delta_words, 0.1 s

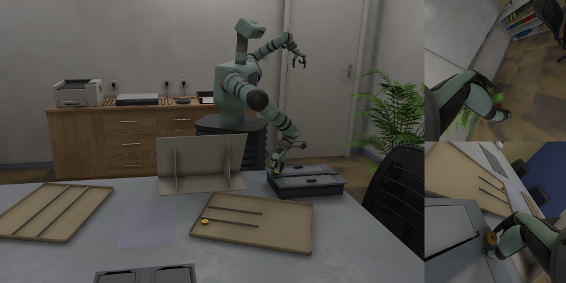R 301 649 1528, 0 100 1, -82 0 -58, 20, tips 13 17 104, 12 63 105, 6 36 62. L 556 253 2310, 0 100 0, -92 0 39, 34, tips 12 -7 105, 12 -72 105, 5 -37 62. Base. Camera 742, 0 31 95, 100 0 0

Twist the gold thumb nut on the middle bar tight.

R near 1 ccw 25 open 3t499498500i500501500m500500501 L right 0 close 1t500501500i500499500m500500500 B500500500
